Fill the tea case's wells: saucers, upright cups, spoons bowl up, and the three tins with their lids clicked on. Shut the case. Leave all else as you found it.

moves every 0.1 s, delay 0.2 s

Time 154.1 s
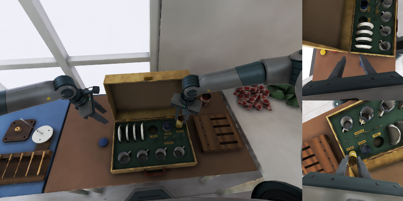C553 R539670343501600500409500542034e615567328 L438660349529595511538500407056e355579288 E495553

L479491576502487498500
L481496573502488499500
L485505568502490499500e531504533
L494523556502493499500
L506544541
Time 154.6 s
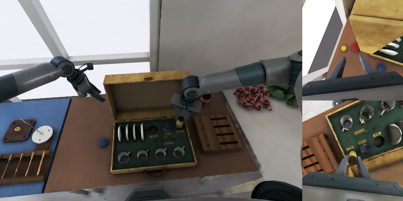C553 R540670343501600500409500542034e615567327 L429659381530594518555499416056e364579298 E495553

L515558526
L519561517
L517552511
L513539507
L509525503
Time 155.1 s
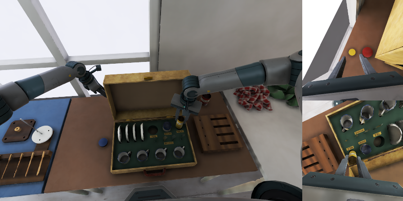C553 R539670343501600500409500542034e615567327 L433679394530593520557499418056e379590306 E495553

L506514502501500501500
L504508500
hold
hold
hold
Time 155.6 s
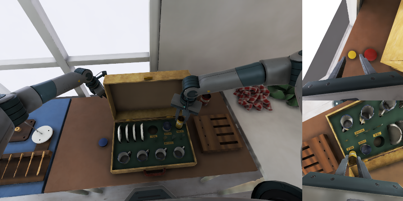C553 R539670343500600500409500542034e615567327 L435687395529594520557500418056e384594308 E495553

hold
hold
hold
R501499499 L501498499
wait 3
R501502499 L505509503500500500506
R502505499499500500500 L508519507
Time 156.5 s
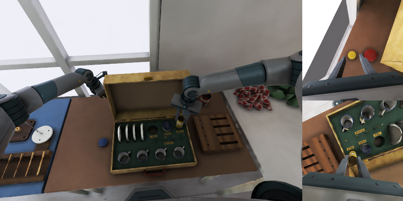C553 R540670343500600500409500542034e615567327 L435687395529594520557500418056e384594308 E495553

R502512499 L510526508
R501518499 L509524507
R500523498 L506518504
R500524499501500500500 L504511502
R500518499 L502505501
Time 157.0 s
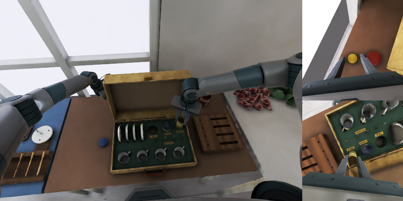C553 R540676343500600499409501542034e614570327 L439696398529594520557499418062e393599310 E495553

hold
hold
hold
hold
hold
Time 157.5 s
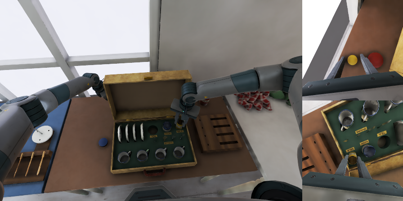C553 R540680344500600500409500542034e613573327 L439698399529594520557500418062e395600311 E495553

hold
L499499499
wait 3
R500503499500500500512 L500499499500500500460
L500499499500500500460
L500499499500500500460
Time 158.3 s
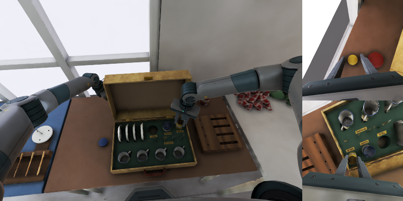C553 R540680344500600500409500542034e613573327 L439698399529594520557500418062e395600311 E495553

R500499498 L500498499500500500490
R500496498 L500496498500500500490
R500486498 L497487496500500500490
R503476499 L493474494
R518471500 L486456490
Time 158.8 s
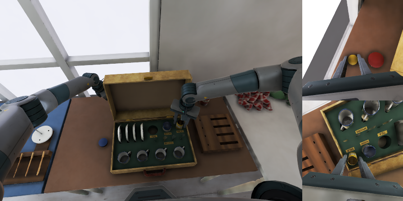C553 R540681343500600500409500542046e613573326 L439697399529594520557500418039e395600311 E495553

R536472501e532475484 L482441486
R556481505 L480431483
R568488513 L480427481
R568495529 L483427476500501499500
R562497545500500500500 L488431469499502499500
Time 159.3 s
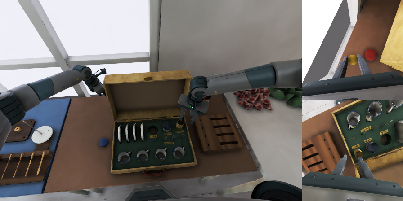C553 R550671344500600500409500542046e623565321 L434680395528594521558501418039e380590307 E495553

R551497559 L499449453499505500500
R543497567e492496508 L509468438499508500500
R538497572e482499517 L515482427499511500500
R534497572 L518488422499513499500e472491470
R531499568 L523490422498514499500
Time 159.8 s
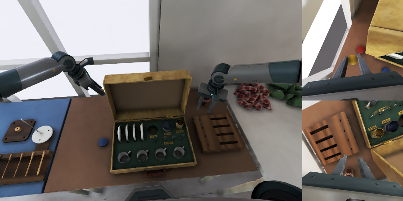C553 R575670363500600499409500542046e632562314 L430655380529594520554501416039e362577297 E495553

R528501560 L530491426498515499500
R520507542 L544495437499514499500
R512510526 L558499450499513500500
R505512511 L570503468499511500500
R502509504 L576505483499509500500e543519543
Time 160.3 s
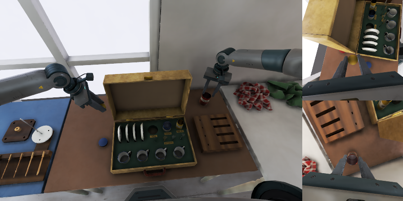C553 R588670390499600499409500542046e623564322 L441650350533594514537501407039e353575287 E495553

R500505500 L578507493499507500500e551519547
R500502499 L578508497500506499500e556518546
L578508499500505499500
L578508500501505499500
L578508500501505500500
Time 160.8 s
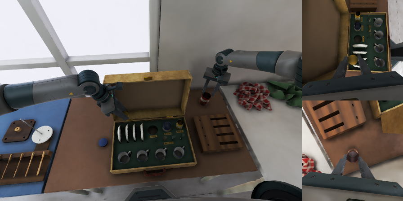C553 R589674393500600500409500542046e620567323 L475654342534594508524499403039e375584306 E495553

L578508500501505500500
L577508500501505500500
L577507501500505499500e572509525
L577508501501506499500
L576508501501506499500
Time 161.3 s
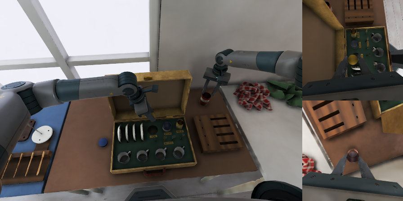C553 R589674393500600500409500542046e620567323 L508657342534594505517500401039e405591320 E495553

L569509500501505499500
L559510500501504499500
L540512500
L523513500
L508511499
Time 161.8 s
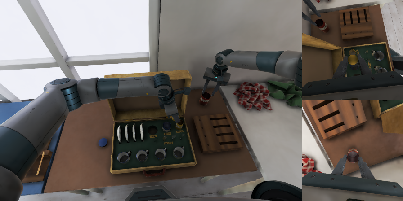C553 R589674393500600500409500542046e619567323 L537662342535594503509499400039e431594324 E495553

L502508499500500500500
L500504499
hold
hold
hold
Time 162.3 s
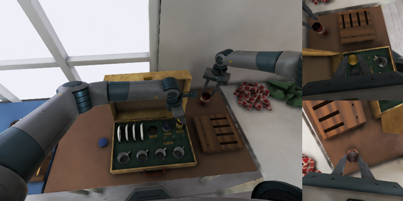C553 R589674393500600500409500542046e619567323 L542666343535594503508500400039e435596324 E495553

hold
hold
hold
R498498498 L498499499
hold
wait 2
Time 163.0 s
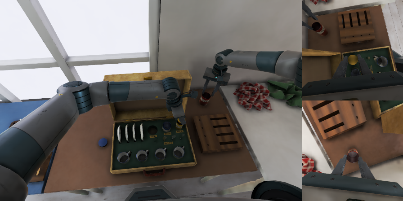C553 R589674393500600500409500542046e619567323 L541666343535594503508500400039e435596324 E495553

L501508496
L504516494
L505520493
L504518495501500500500
L502514497
L500511498
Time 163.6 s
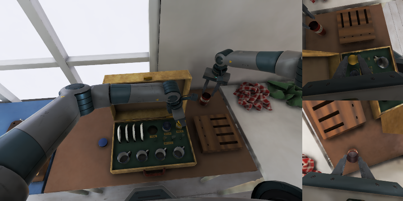C553 R589674393500600500409500542046e619566323 L542671341535594502508500400039e436598322 E495553

L499510499
L499511499
L499514498
L498517498
L498517498
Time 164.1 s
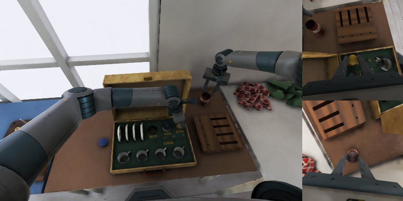C553 R589674393500600500409500542046e619567324 L544675342536593504508501400039e437601322 E495553

L498516498
L497509498
L497503497
L497499497
L498497497
